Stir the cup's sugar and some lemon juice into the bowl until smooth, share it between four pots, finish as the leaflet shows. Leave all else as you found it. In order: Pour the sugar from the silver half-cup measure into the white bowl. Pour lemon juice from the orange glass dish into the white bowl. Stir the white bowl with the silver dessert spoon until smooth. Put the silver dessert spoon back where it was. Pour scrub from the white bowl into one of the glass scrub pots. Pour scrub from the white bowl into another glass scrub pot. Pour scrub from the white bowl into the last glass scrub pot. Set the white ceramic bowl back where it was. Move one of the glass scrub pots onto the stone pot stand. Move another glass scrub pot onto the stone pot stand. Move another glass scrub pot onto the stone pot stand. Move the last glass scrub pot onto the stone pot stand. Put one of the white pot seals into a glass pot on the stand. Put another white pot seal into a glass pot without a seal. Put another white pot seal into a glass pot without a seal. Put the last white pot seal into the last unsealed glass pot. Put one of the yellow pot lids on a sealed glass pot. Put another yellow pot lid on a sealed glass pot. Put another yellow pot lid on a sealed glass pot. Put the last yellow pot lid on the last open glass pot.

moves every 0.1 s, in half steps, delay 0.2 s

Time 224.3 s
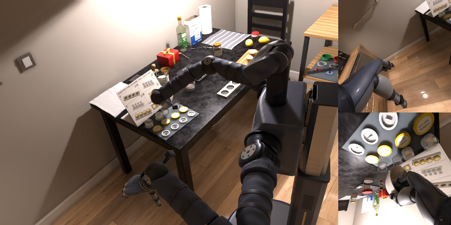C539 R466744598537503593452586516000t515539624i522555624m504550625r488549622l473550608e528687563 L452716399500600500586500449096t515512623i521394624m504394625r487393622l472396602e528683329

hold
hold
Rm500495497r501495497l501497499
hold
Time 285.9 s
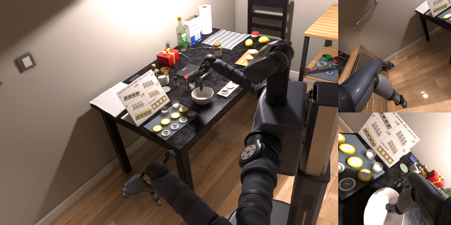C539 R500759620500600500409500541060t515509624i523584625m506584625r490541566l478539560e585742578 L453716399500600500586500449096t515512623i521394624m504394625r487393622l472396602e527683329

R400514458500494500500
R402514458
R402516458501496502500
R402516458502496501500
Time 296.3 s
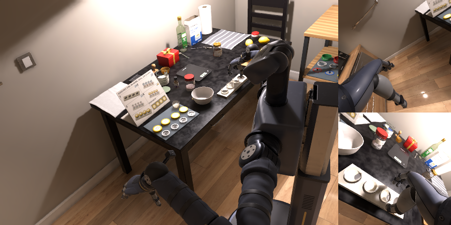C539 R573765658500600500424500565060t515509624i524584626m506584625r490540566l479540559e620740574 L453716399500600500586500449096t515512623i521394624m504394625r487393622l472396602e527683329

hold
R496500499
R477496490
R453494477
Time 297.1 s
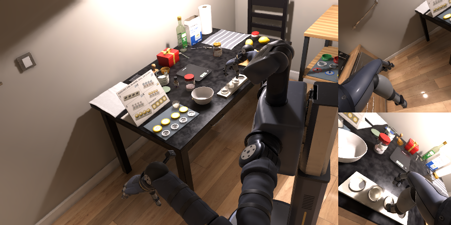C539 R564763653500600500424500565060t515509624i524584626m506584625r490540566l479540559e618742574 L453716399500600500586500449096t515512623i521394624m504394625r487393622l472396602e527683329

R405488455
R406488457
R406490457
R406490457
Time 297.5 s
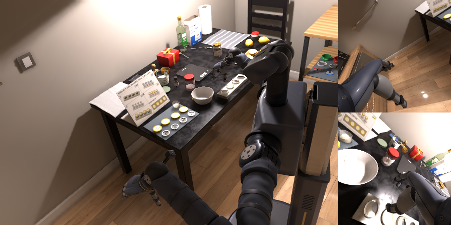C539 R543761644500600500424500565060t515509624i524584626m506584625r490540566l479540559e611743575 L453716399500600500586500449096t515512623i521394624m504394625r487393622l472396602e527683329

R406494457
R405498455500498500500
R405500455
R406500457
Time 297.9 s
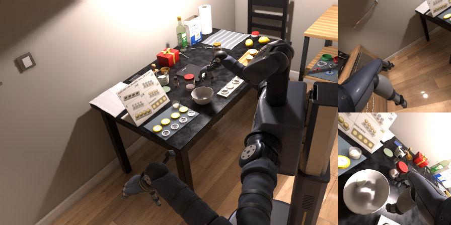C539 R522759635500600500424500565060t515509624i524584626m506584625r490540566l479540559e601743578 L453716399500600500586500449096t515512623i521394624m504394625r487393622l472396602e527683329

R406502457
R406504457
R406512457
R406520457
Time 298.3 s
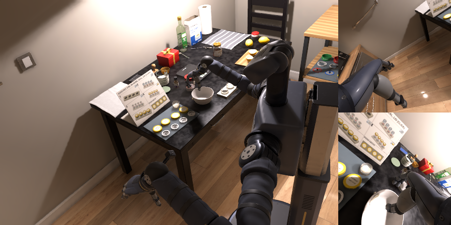C539 R502759625501600500423500564060t515509624i524584626m506584625r490540566l479540559e585743577 L453716399500600500586500449096t515512623i521394624m504394625r487393622l472396602e527683329

R408526456
R415526460
R445528473
R476526488
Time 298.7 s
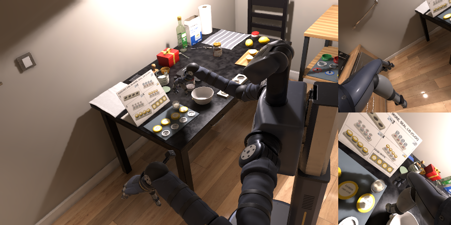C539 R481763616501600500423501564060t515509624i524584626m506584625r490540566l479540559e569744573 L453716399500600500586500449096t515512623i521394624m504394625r487393622l472396602e527683329

R495518497
hold
hold
hold
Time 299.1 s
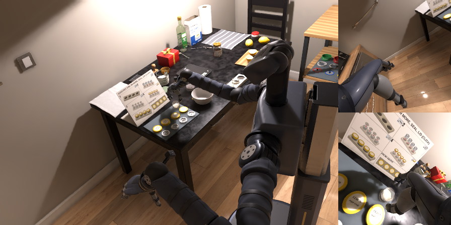C539 R473768612501600500423500564060t515509624i524584626m506584625r490540566l479540559e563744570 L453716399500600500586500449096t515512623i521394624m504394625r487393622l472396602e527683329

R500506500
R501516502
R501526502498500501500
R498528501
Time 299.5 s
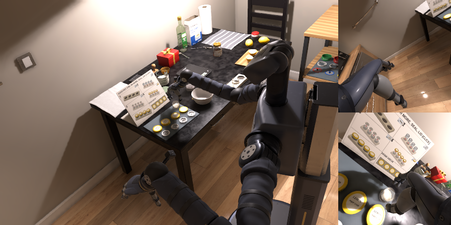C539 R473769612500600500423500564060t515509624i524584626m506584625r490540566l479540559e563745569 L452716399500600500586500449096t515512623i521394624m504394625r487393622l472396602e527683329

R500524500
R500518500
hold
hold
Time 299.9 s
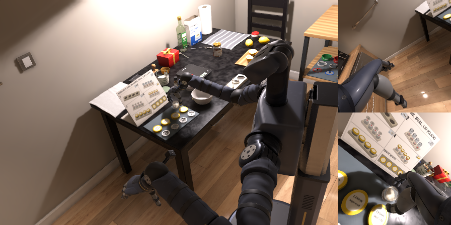C539 R473774612500600499423501564060t515509624i524584626m506584625r490540566l479540559e564746568 L452716399500600500586500449096t515512623i521394624m504394625r487393622l472396602e527683329

hold
Rt500509500i500492500m500492500
Rt500512500i500488500m500488500
Rt500507500i500492500m500492500
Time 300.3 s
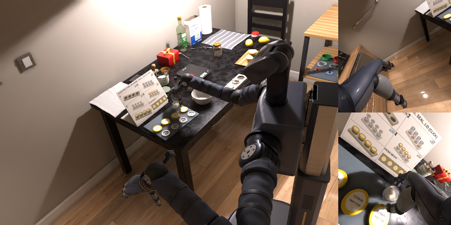C539 R473775612500600499423500564060t515509624i524584626m506584625r490540566l479540559e564747568 L453716399500600500586500449096t515512623i521394624m504394625r487393622l472396602e527683329

Rt500505499i500498499m500498499r500500499
Rt501510498i499498499m500497498r500500497l500500498
Rt501517497i499494499m500494498
Ri499493499r500500497l500500497
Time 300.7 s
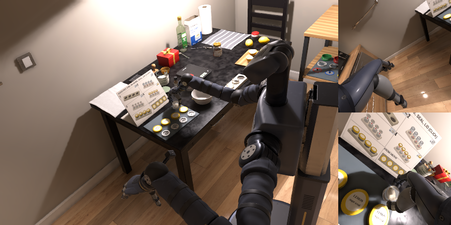C539 R473775612500600499423500564044t515516624i524576626m506576625r490540566l479540559e564747568 L453716399500600500586500449096t515512623i521394624m504394625r487393622l472396602e527683329

Rt501515497i499491499m500491498r500500497
Rt501515497i499490499m500490498r500500497l501501498
R500500500r500500497l501501498
R502490501t501516497r500500497l500501498
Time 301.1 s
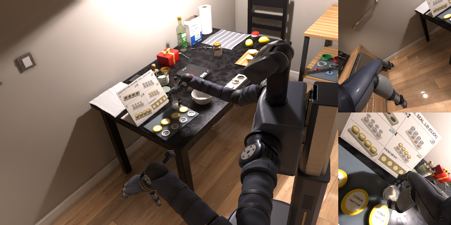C539 R473775612500600499423500564042t515519624i523576625m506576625r490540562l479540556e564747568 L452716399500600500586500449096t515512623i521394624m504394625r487393622l472396602e527683329

R505470503
R521450511501502502500i500492498m500492498r500501497l500500498
R548440525
R570440537500502500500l500501498
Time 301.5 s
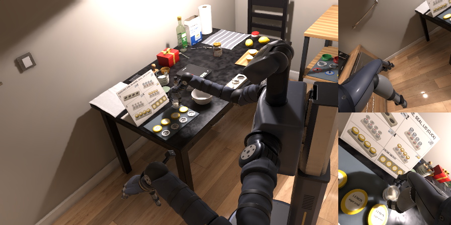C539 R474771613500600500423500564041t515519624i523575625m506575625r490540559l479541554e565745570 L452716399500600500586500449096t515512623i521394624m504394625r487393622l472396602e527683329

R580440543499504498500
R586452545499504498500r499501499
R591466548500504500500
R594482550500504500500
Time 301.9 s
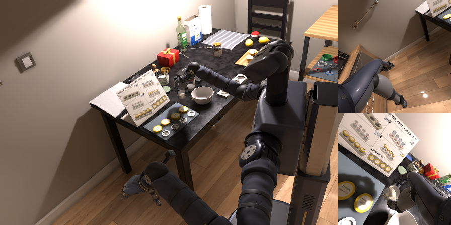C539 R487760620500600500425500566041t515519624i524575625m506575625r490541557l478542552e573743575 L453716399500600500586500449096t515512623i521394624m504394625r487393622l472396602e527683329

R596492551500504500500r500502499
R597496553498504499500e566496507
R597498553498504499500
R596500551500504500500
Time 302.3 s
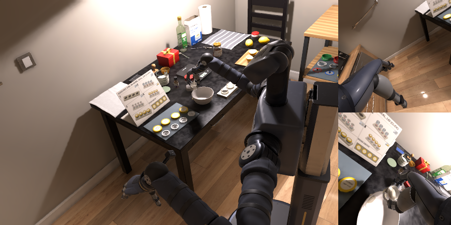C539 R507755630499600500427499568041t515519624i524575625m506575625r490542556l478542551e588741579 L453716399500600500586500449096t515512623i521394624m504394625r487393622l472396602e527683329

R596502551502504499500
R598504551499506498500
R596508551499506498500
R596510551500504500500
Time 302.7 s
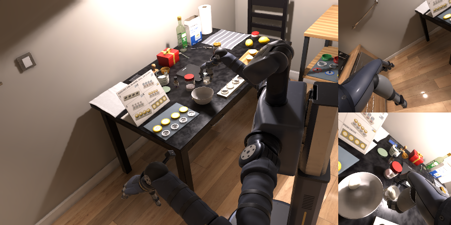C539 R531755643499600500429500571041t515519624i524575625m506575625r490543556l478542551e605740579 L453716399500600500586500449096t515512623i521394624m504394625r487393622l472396602e527683329

R596510551500504500500
R596510551499504498500
R596510551501504498500
R596510551502506499500
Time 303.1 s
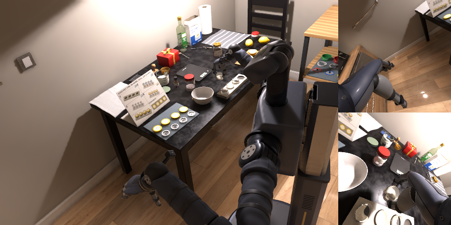C539 R552758654499600499432500573041t515519624i524575625m506575625r490543556l478542551e613739578 L453716399500600500586500449096t515512623i521394624m504394625r487393622l472396602e527683329

R596510551500506500500
R591520548
R582542543499504498500
R558552532
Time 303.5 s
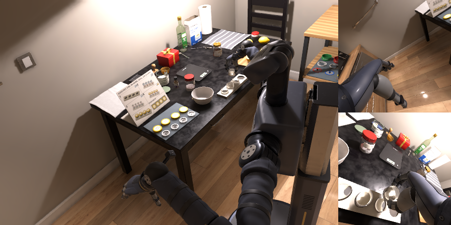C539 R571760664499600500434500575041t515519624i524575625m506575625r490543556l478542551e616737578 L453716399500600500586500449096t515512623i521394624m504394625r487393622l472396602e527683329

R529544517
R509526504
hold
R499500498502500499500
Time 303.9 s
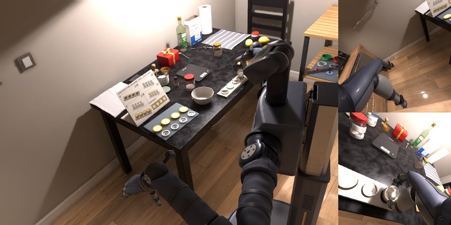C539 R584770671499600499436500576041t515519624i524575625m506575625r490543556l478542551e617736578 L453716399500600500586500449096t515512623i521394624m504394625r487393622l472396602e527683329

R500500500
hold
R500502500
R500504500
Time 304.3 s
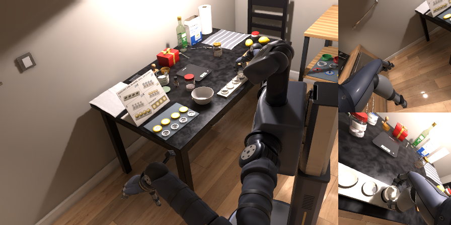C539 R584770671500600500436500576041t515519624i524575625m506575625r490543556l478542551e617736578 L453716399500600500586500449096t515512623i521394624m504394625r487393622l472396602e527683329

R499510498
R499516498
R500518500
R500514500
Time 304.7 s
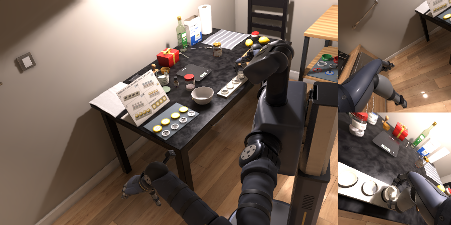C539 R584772671500600500436500576041t515519624i524575625m506575625r490543556l478542551e617737578 L453716399500600500586500449096t515512623i521394624m504394625r487393622l472396602e527683329

R500508500
hold
hold
hold
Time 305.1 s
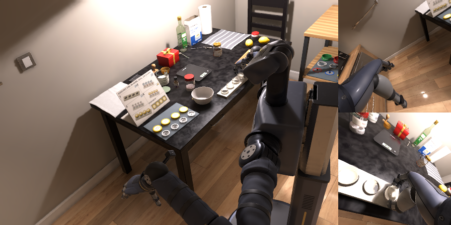C539 R584775670500600500436500576041t515519624i524575625m506575625r490543556l478542551e617738577 L453716399500600500586500449096t515512623i521394624m504394625r487393622l472396602e527683329

Rt501509499i499496500m500496499
Rt500501500i500500501m500500501
Rt500498500i500502500m500502500
Rt500497500i500503500m500503500
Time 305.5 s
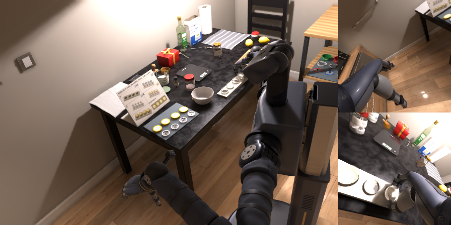C539 R584775670500600500436500576042t515518624i524575625m506575625r490543556l478542551e617738577 L453716399500600500586500449096t515512623i521394624m504394625r487393622l472396602e527683329

Rt500496500i500504500m500504500
Rt500493500i500507500m500507500r500499502l500499501
Rr500496504l500500503
Rr500499505l500499504
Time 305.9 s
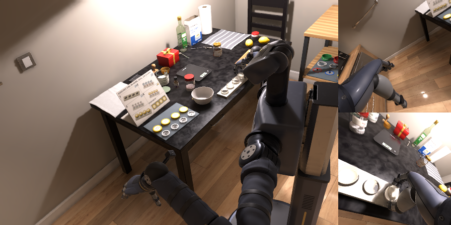C539 R584775671500600500436500576048t515515624i524578625m506579625r490543556l478542551e617738577 L453716399500600500586500449096t515512623i521394624m504394625r487393622l472396602e527683329

Rr500499503
Ri499501500r500501505l501498505
Rl501498503
Rl501499503
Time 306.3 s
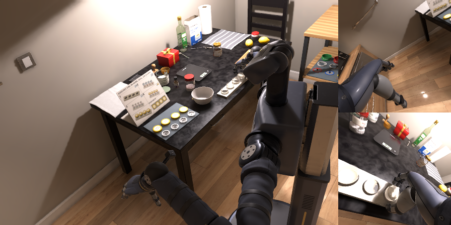C539 R584775670500600500436500576059t515510624i524584625m506584625r490541560l478541555e617738577 L453716399500600500586500449096t515512623i521394624m504394625r487393622l472396602e527683329

R500494500r500500502
R500484500l500500501
R500470500r500499501l500500501
R500462500r500499501
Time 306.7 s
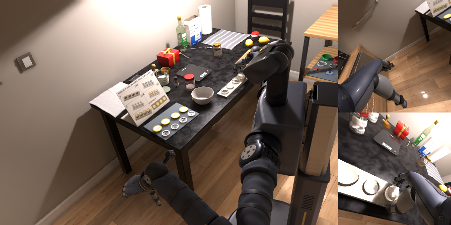C539 R584774671500600500436500576060t515509624i523584625m506584625r490541565l479539559e617737578 L453716399500600500586500449096t515512623i521394624m504394625r487393622l472396602e527683329

R500462500
R499470498
R500480500
hold
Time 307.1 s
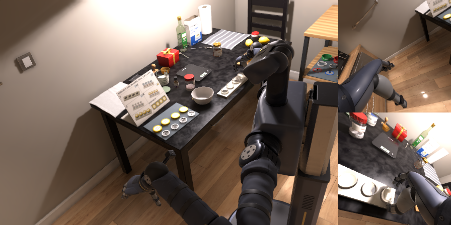C539 R584767671500600500436500576060t515509624i523584625m506584625r490540566l478539559e618735579 L453716399500600500586500449096t515512623i521394624m504394625r487393622l472396602e527683329

hold
hold
R481498482500494500500t500504500i500498500m500499500
R459494461500488500500t501508500i500496500m500496500r500500498l500500498
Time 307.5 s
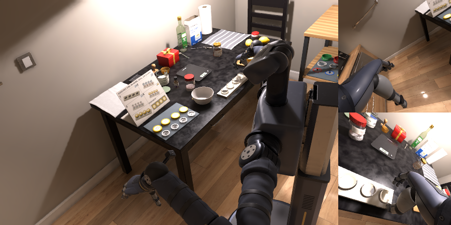C539 R584765671500600500436500576060t515509624i523584625m506584625r490540566l479539559e618734579 L453716399500600500586500449096t515512623i521394624m504394625r487393622l472396602e527683329

R440492444500484500500t500503500i500499500m500499500r499500500l501500500
R429492434500480500500t500498500r500500501
R423492429500478500500l500500501
R423490429498478501500
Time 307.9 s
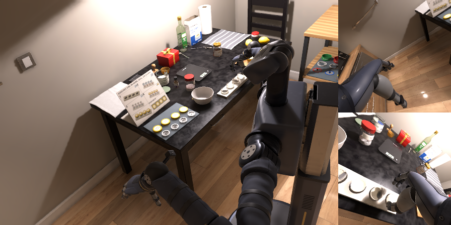C539 R574763662500600500429500570053t515515624i523582625m506582625r490540565l479539559e618740575 L453716399500600500586500449096t515512623i521394624m504394625r487393622l472396602e527683329

R423490429498478501500
R423490429498478501500
R423490429498478501500
R423490429500478500500
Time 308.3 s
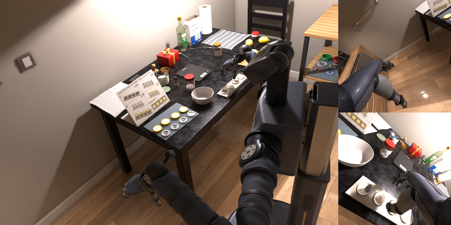C539 R557762646500600500418500557057t515511624i523583625m506583625r490540566l478539560e616744573 L453716399500600500586500449096t515512623i521394624m504394625r487393622l472396602e527683329

R423490429501478502500
R425492429499478502500
R425494429498478501500
R423498429498478501500
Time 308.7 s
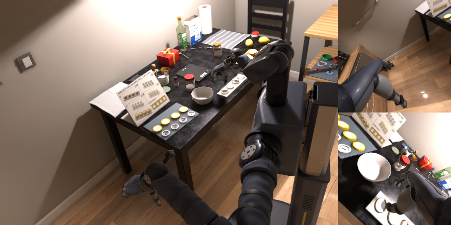C539 R541759631500600501410500543057t515511624i523583625m506583625r490540566l478539560e613746572 L453716399500600500586500449096t515512623i521394624m504394625r487393622l472396602e527683329

R423502429498478501500
R423504429500478500500
R423506429501478502500
R426510431499478502500
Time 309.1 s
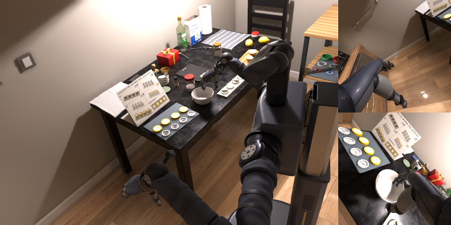C539 R526759617501600500404501529057t515511624i523583625m506583625r490540566l478539560e608746573 L453716399500600500586500449096t515512623i521394624m504394625r487393622l472396602e527683329

R428522432498480501500
R429534434500480500500
R429542436501480502500e451524480
R435542441501482502500e455524477
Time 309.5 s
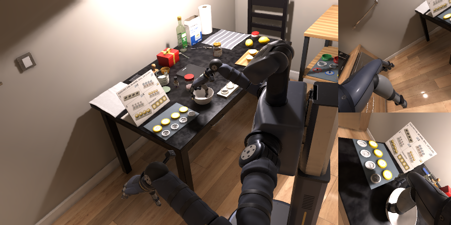C539 R508763600501600500401501512057t515511624i523583625m506583625r490540566l478539560e596749573 L453716399500600500586500449096t515512623i521394624m504394625r487393622l472396602e527683329

R458538459500488500500e473518482
R483530482
R497516497499498502500
hold
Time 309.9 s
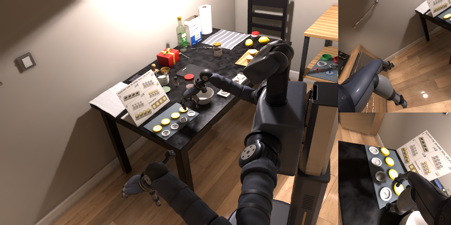C539 R496772590501600500400501501057t515511624i523583625m506583625r490540566l478539560e589753569 L452716399500600500586500449096t515512623i521394624m504394625r487393622l472396602e527683329

hold
R500500500
hold
R500508500
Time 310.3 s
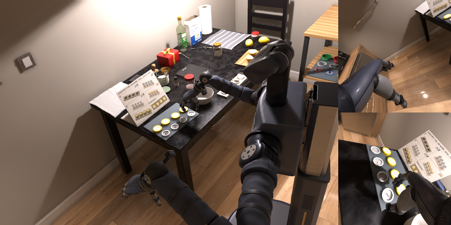C539 R496773590500600500400500500057t515511624i523583625m506583625r490540566l478539560e590753569 L453716399500600500586500449096t515512623i521394624m504394625r487393622l472396602e527683329

R502516499
R502524499502500499500
R500528500
R500526500
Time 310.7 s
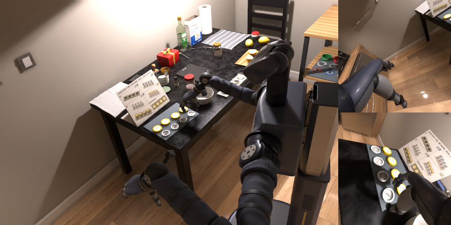C539 R496775590500600500400500500057t515511624i523583625m506583625r490540566l478539560e590754568 L453716399500600500586500449096t515512623i521394624m504394625r487393622l472396602e527683329

R500518500
R500510500
hold
hold
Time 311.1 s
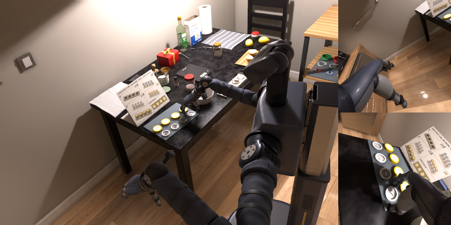C539 R496780590500600501400500500057t515511624i523583625m506583625r490540566l478539560e591755567 L453716399500600500586500449096t515512623i521394624m504394625r487393622l472396602e527683329

Rt500505500i500496500m500496500
Rt500513500i500488500m500488500
Ri500488500m500488500
Rt500501500i500499500m500499500
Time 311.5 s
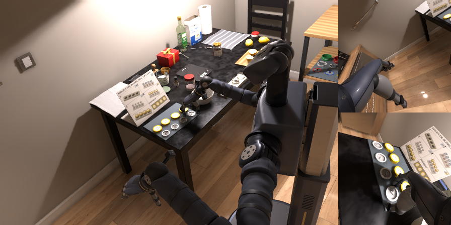C539 R496780590500600501400500500056t515511624i523582625m506583625r490540566l478539560e591755567 L453716399500600500586500449096t515512623i521394624m504394625r487393622l472396602e527683329

Rt501500500i500502500m500502500r500500499l501500499
Rr500500498
Rt500502500i500499500m500499500
Rl500500499
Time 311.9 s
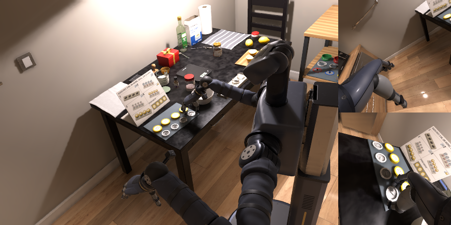C539 R496780590500600501400500500045t515517624i524576626m506577625r490540566l479539559e591755567 L453716399500600500586500449096t515512623i521394624m504394625r487393622l472396602e527683329

R500498500t500502500
R503482503
R508460508500502500500t500502500r500500499
R525440522500506500500
